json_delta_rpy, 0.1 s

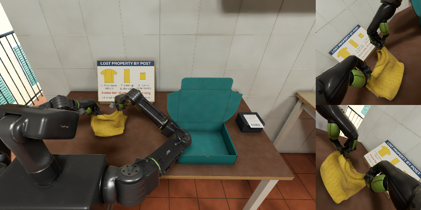R 544 -80 952, 20 15 -97, 77 59 25, 0, tips 15 48 121, 22 56 125, 5 55 125, -12 50 122, -28 52 109. L 505 54 946, 21 -11 -97, -86 46 -24, 0, tips 14 -49 120, 21 -59 126, 4 -57 126, -13 -51 122, -28 -53 109. Base. Camera -243 -308 1572, 80 1 -60, 1 -100 -1

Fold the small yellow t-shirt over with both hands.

{"right": {"position": {"x": 1.2, "y": 0.0, "z": 0.1}}, "left": {"position": {"x": 1.1, "y": -0.1, "z": -0.1}}}
